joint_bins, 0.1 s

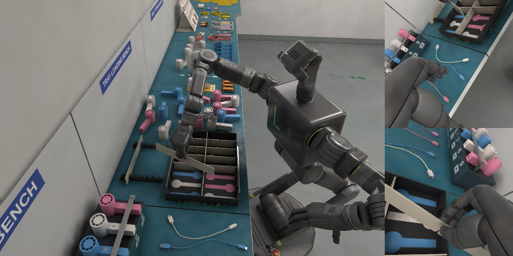R joints 117 39 -108 107 84 -43 29, 524 -58 914, 4 5 -100, 71 70 7, 0, tips 15 41 124, 23 54 125, 6 53 125, -10 42 56, -22 41 51. L joints 114 107 -70 112 125 -95 -36, 277 441 1030, 0 0 -100, -62 78 0, 96, tips 15 12 123, 21 -106 124, 4 -106 125, -13 -107 122, -28 -104 102. Torso joints 196. Base. Camera 727 725 1736, -23 -74 -64, -96 29 0

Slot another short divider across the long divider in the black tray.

125 126 130 135 132 132 113 0 128 128 128 128 128 128 128 128 128 128 128 128 128 128 128 128 128 128 128 128 128 128 255 128 128 128 128 128 128 128 128 128 128 128 128 128 128 128 128 128 128 128
